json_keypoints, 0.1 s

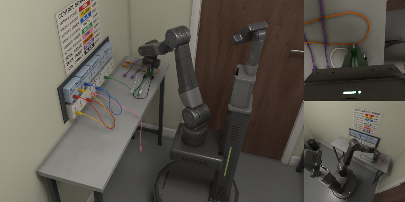R 441 -387 19, 11 -16 -98, -99 4 -12, 13. Base. Camera -84 1382 1177, 22 -77 -60, -96 -29 1
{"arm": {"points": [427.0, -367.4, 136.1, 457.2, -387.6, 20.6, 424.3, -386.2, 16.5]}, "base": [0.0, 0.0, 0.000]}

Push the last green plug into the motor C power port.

{"arm": {"points": [425.7, -360.6, 168.3, 448.9, -380.7, 51.9, 429.0, -380.2, 49.5]}, "base": [0.1, 0.2, 0.000]}
